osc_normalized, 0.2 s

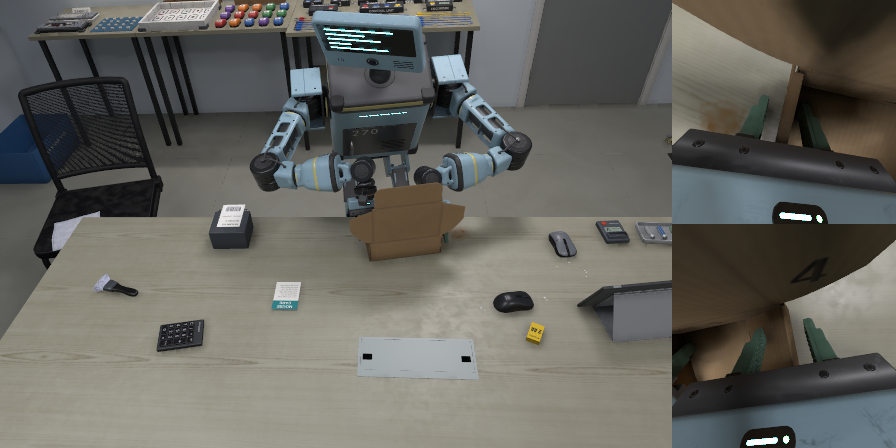R 549 -90 81, 43 2 -90, 5 -100 0, 50. L 539 130 21, 40 13 -91, 5 -99 -12, 40. Base. Camera 1717 -209 1169, -75 1 -66, 7 100 -6

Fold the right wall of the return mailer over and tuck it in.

[0.001, -0.002, -0.145, 0.000, 0.000, 0.000, 0.08, 0.000, 0.000, 0.000, 0.000, 0.000, 0.000, 0.28, 0.000, 0.000, 0.000]
